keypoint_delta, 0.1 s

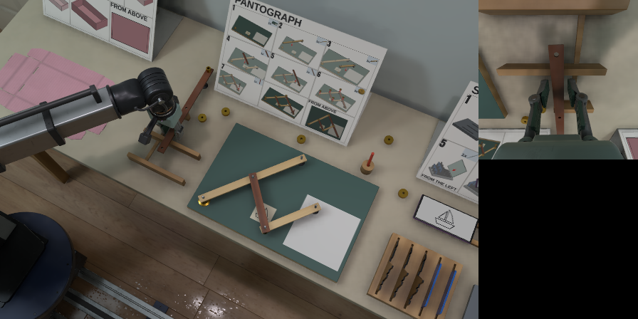R -247 1201 614, 0 100 0, -90 0 43, 34. Base. Camera 1239, -5 92 40, 100 5 0

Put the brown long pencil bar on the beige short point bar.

R500500500469500515530500485
